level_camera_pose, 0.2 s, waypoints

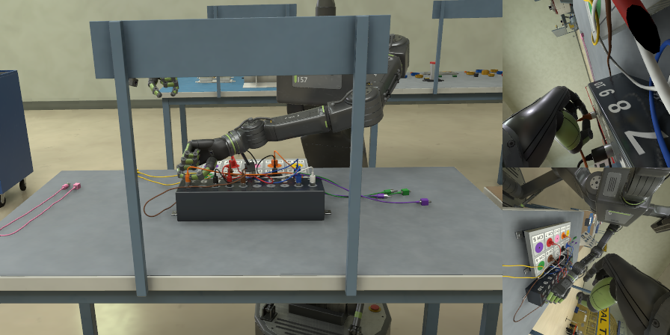R -258 259 1530, 23 51 -83, 97 -1 26, 13, tips 15 27 124, 15 66 125, 6 43 74, -10 40 66, -22 39 59. L -175 427 1236, -43 40 -81, 89 5 -45, 0, tips 16 -35 106, 18 -56 109, 7 -45 62, -10 -44 56, -22 -43 50. Base. Camera 530, -1 31 95, 100 2 0
R435565633523551417597499526013t500500500i500500500m500500500r500500500l500500500 L456607559457540419589505455000t500500500i500500500m500500500r500500500l500500500 B500500500

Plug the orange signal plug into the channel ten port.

R435565632523551417597499526013 L457609559457541419589505455000t506471478i508531472
